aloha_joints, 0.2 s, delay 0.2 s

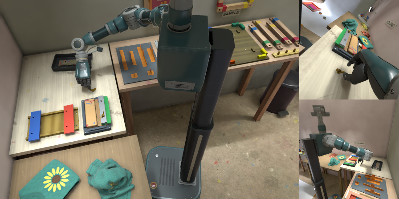R joints 55 43 -76 68 117 -70 -98, 509 -159 47, -4 13 -99, -28 95 13, 13, tips 15 27 125, 15 67 125, 7 44 74, -10 40 66, -22 39 59. Torso joints 835. Base. Camera 60 687 1005, 9 -63 -77, -99 -12 -1
[0.958, 0.758, -1.324, 1.189, 2.049, -1.230, -1.708, 0.13, 0.015, 0.027, 0.125, 0.015, 0.067, 0.125, 0.007, 0.044, 0.074, -0.010, 0.040, 0.066, -0.022, 0.039, 0.059, 0.835, 0.000, 0.000, 0.000]

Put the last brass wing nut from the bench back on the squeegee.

[0.939, 0.733, -1.323, 1.145, 2.043, -1.224, -1.737, 0.06, 0.016, 0.034, 0.124, 0.016, 0.061, 0.124, 0.007, 0.044, 0.073, -0.010, 0.040, 0.066, -0.021, 0.039, 0.059, 0.835, 0.000, 0.000, 0.000]
